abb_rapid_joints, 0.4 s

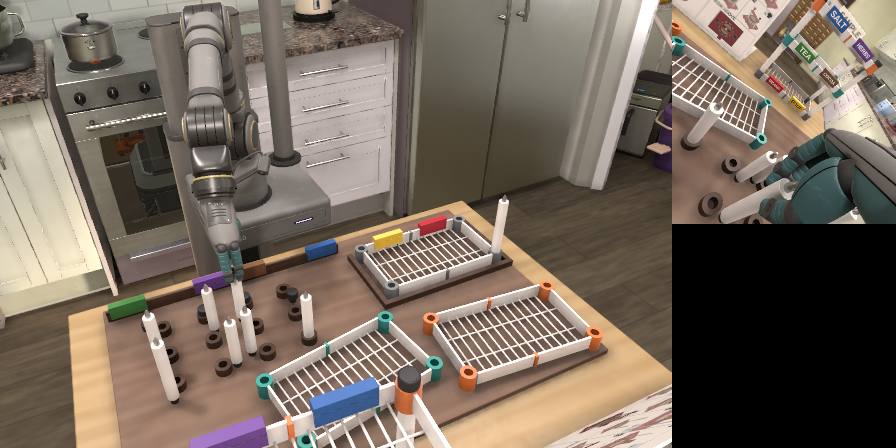R joints 31 9 14 99 -3 35 1, 529 -133 136, 1 -1 -100, 96 -28 1, 10, tips 13 25 104, 20 48 105, 6 48 105. Torso joints 472. Base. Camera 1175 -249 663, -75 33 -57, 43 90 -3
MoveAbsJ [30.7,9.2,14.4,98.8,-3.1,34.8,0.7], vmax, fine, tool0;
g_MoveTo 9.8;
Set_thumb [13.1,25.3,104.0];
Set_index [20.0,47.7,105.4];
Set_middle [5.6,47.5,105.2];
Set_torso [471.6];
Set_base [0.0,0.0,0.0];

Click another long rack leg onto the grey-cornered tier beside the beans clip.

MoveAbsJ [25.2,2.5,17.6,97.8,-4.6,42.8,6.4], vmax, fine, tool0;
g_MoveTo 0.0;
Set_thumb [14.0,36.7,101.1];
Set_index [19.1,40.7,103.4];
Set_middle [5.3,42.5,103.1];
Set_base [-0.1,0.0,0.0];
